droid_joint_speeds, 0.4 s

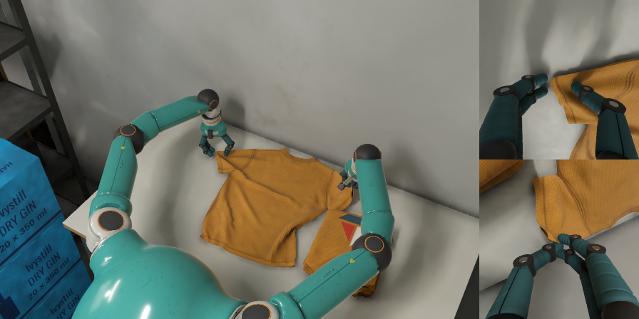R joints 113 48 -68 59 90 -70 -44, 739 -121 80, 34 27 -90, 13 94 33, 0, tips 0 -2 144, 12 6 147, -12 -3 145. L joints 109 66 -79 58 -82 82 -52, 663 359 19, 6 -4 -100, 37 -93 6, 36, tips 0 27 145, 12 -26 147, -12 -26 147. Torso joints 352. Camera -362 -589 1327, 55 46 -70, 60 -80 -5

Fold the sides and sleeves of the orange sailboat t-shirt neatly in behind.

[-0.17, 0.06, 0.07, -0.05, 0.07, 0.10, -0.15, 1.00, 0.000, 0.000, 0.000, 0.000, 0.000, 0.000, 0.000, 0.000, 0.000, 0.00, 0.00, 0.00, 0.00, 0.00, 0.00, 0.00, 0.70, 0.000, 0.000, 0.000, 0.000, 0.000, 0.000, 0.000, -0.003, 0.000, 0.000]
